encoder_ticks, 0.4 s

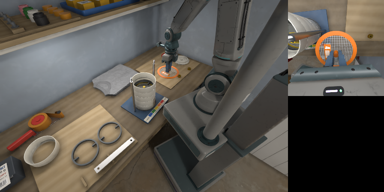R joints -22 8 -14 138 4 34 -20, 373 49 223, 0 1 -100, 41 -91 -1, 15. Torso joints 595. Base. Camera -195 511 736, 62 -30 -73, -47 -88 -3
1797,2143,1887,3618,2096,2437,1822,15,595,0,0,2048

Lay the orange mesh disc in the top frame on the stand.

1695,2012,1968,3649,2045,2537,2045,0,595,0,0,2048
